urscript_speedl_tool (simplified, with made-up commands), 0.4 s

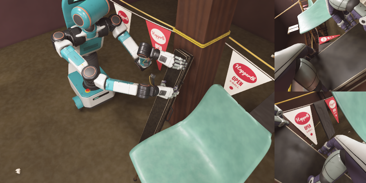R 180 949 970, 39 37 84, 87 17 -47, 68, tips 15 4 122, 21 82 123, 4 92 123, -13 92 119, -28 92 103. L 217 826 1034, 79 41 46, -51 2 86, 93, tips 18 13 121, 21 -104 119, 5 -102 123, -12 -105 120, -28 -104 97. Camera 1583, -2 72 70, 100 3 0

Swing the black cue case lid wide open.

right: speedl(in_tool([-0.001, -0.002, -0.002, 0.00, 0.00, 0.00]), a=5)
right: rq_move(68)
right: set_thumb([0.000, 0.000, 0.000])
right: set_index([0.000, 0.000, 0.000])
right: set_middle([0.000, 0.000, 0.000])
right: set_ring([0.000, 0.000, 0.000])
right: set_little([0.000, 0.000, 0.000])
left: speedl(in_tool([0.001, 0.003, -0.011, 0.19, 0.00, 0.02]), a=5)
left: rq_move(21)
left: set_thumb([-0.004, -0.012, -0.002])
left: set_index([0.001, 0.007, 0.001])
left: set_middle([0.002, 0.005, -0.002])
left: set_ring([0.000, 0.000, 0.000])
left: set_little([0.000, 0.003, 0.002])
